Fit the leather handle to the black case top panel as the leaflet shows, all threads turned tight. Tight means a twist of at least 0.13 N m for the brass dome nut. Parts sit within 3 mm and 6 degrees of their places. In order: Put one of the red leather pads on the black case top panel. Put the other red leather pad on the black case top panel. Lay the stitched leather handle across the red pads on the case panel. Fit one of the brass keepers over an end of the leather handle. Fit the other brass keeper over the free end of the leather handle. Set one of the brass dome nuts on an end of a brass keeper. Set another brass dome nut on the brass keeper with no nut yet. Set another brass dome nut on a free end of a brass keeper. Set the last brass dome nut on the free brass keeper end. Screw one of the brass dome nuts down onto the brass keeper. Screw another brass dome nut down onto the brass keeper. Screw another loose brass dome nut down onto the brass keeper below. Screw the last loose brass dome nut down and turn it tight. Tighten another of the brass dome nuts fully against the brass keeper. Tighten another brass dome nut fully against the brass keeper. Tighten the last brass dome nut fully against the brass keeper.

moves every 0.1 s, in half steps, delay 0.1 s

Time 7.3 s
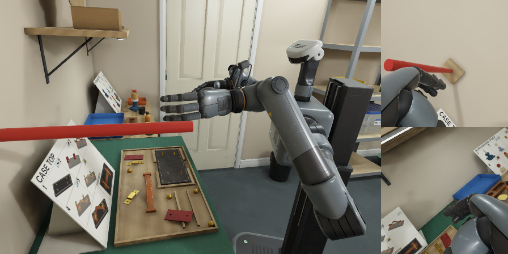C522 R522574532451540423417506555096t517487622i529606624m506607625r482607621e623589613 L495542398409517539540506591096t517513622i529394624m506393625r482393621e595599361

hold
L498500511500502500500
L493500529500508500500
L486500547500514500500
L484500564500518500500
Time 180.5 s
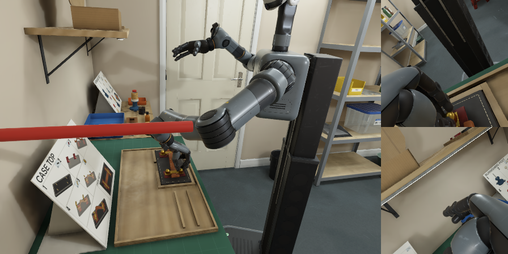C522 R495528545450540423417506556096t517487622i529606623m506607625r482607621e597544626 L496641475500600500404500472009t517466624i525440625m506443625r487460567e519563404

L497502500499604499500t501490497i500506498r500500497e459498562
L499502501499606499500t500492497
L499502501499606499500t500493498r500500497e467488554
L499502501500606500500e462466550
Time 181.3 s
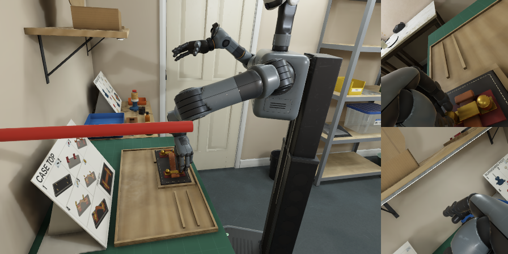C522 R495528545450540423417506556096t517487622i529606623m506607625r482607621e597544626 L497641476500600500469500595007t516464623i525440625m506442625r487460563e504551424

L499500499500534500500
hold
hold
hold
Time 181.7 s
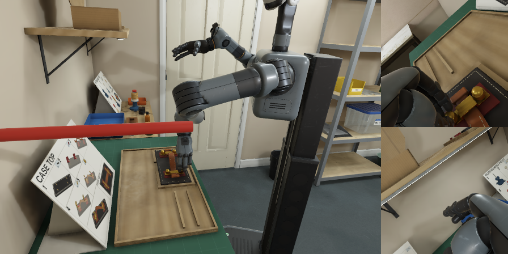C522 R495528545450540423417506556096t517487622i529606623m506607625r482607621e597544626 L497641476500600500484500599006t516464624i525440625m506442625r487460563e503549426

L497496500499496501500t501495499i500504499m500502499
L497492500499488501500t500498500i500501500m500501500
L497494500500468500500t500501500i500499500m500499500
L497500500500446500500t500503500i500497500
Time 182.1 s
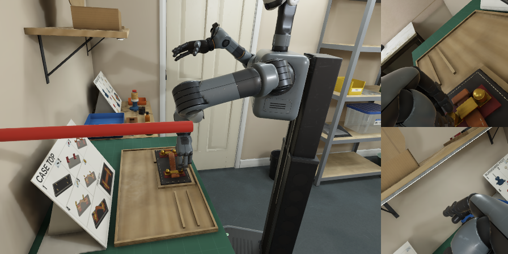C522 R495528545450540423417506556096t517487622i529606623m506607625r482607621e597544626 L497640476500600500473500596004t516463623i525441625m506442625r487460563e503549425

L499502499500422500500t500506500i500495500m500496500
L499502499501404501500i500498500r500500501e510510477
L499500499501396501500m500497500r500500502
L500500497500394500500
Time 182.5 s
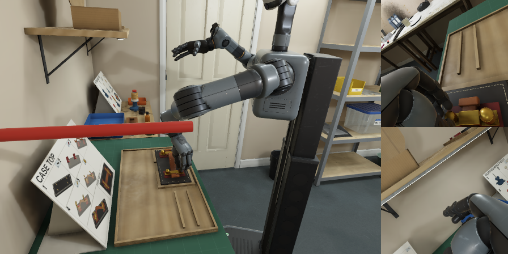C522 R495528545450540423417506556096t517487622i529606623m506607625r482607621e597543626 L496640476499600500418500557014t516468623i525438625m506439625r487460563e505551420

L501500496500394500500r500500502e522502450
L501500496500394500500r500500502
L501500499501394501500r500500502
L503500497501398501500e540486431
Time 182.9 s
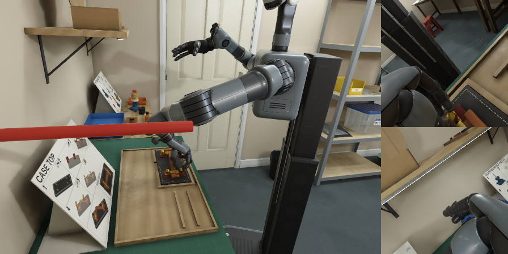C522 R495528545451540423417506556096t517487622i529606623m506607625r482607621e597544626 L496640475500600499402499480014t516468623i525438625m506438625r487460566e511551408

L503500497500414500500
L501500499501436499500
L501500499503466500500
hold
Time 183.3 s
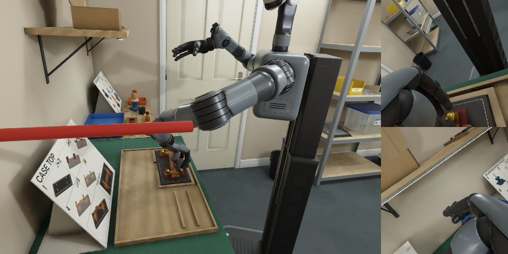C522 R495528545451540423417506556096t517487622i529606623m506607625r482607621e597544626 L496640474500600499422500437014t516468623i525438625m506438625r487460567e518549398

hold
L500500503500500500500
Le508516497
Le519534491
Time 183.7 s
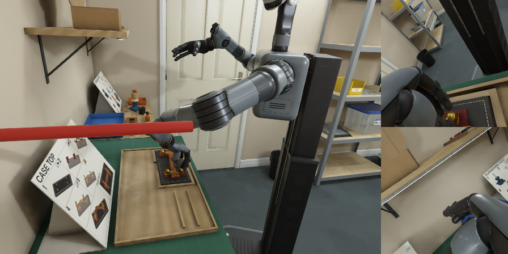C522 R495528545451540423417506556096t517487622i529606623m506607625r482607621e597543626 L496640475500600500423500436014t516468623i525438625m506438625r487460567e518550398

Le525544491
Le525544493
Le527544495
Le521538498
